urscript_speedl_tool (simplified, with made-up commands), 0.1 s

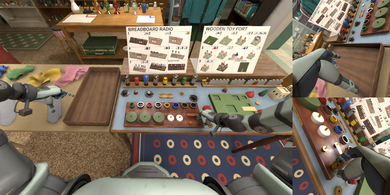R 312 585 264, 0 100 0, -34 0 94, 16, tips 11 24 104, 20 54 105, 5 52 105, -9 36 48. L -380 422 283, 0 100 0, -52 0 -86, 61, tips 12 11 103, 13 -89 104, 5 -36 62, -9 -34 55. Base. Camera 1398, 0 80 59, 100 0 0

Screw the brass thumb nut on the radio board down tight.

right: speedl(in_tool([0.002, -0.004, 0.004, 0.00, 0.02, 1.29]), a=5)
right: rq_move(249)
right: set_thumb([0.000, 0.000, 0.000])
right: set_index([0.000, 0.000, 0.000])
right: set_middle([0.000, 0.000, 0.000])
right: set_ring([0.000, 0.000, 0.000])
left: speedl(in_tool([0.000, 0.000, 0.000, 0.00, 0.00, 0.00]), a=5)
left: rq_move(61)
left: set_thumb([0.000, 0.000, 0.000])
left: set_index([0.000, 0.000, 0.000])
left: set_middle([0.000, 0.000, 0.000])
left: set_ring([0.000, 0.000, 0.000])
set_base([0.000, 0.000, 0.00])
